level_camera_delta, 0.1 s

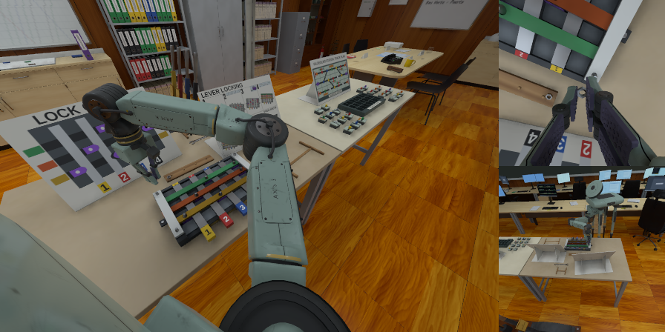R -316 400 376, 0 100 1, -44 1 -90, 11. Base. Camera 514, 0 68 73, 100 0 0

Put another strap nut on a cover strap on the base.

R498507479499490500489 B500500500
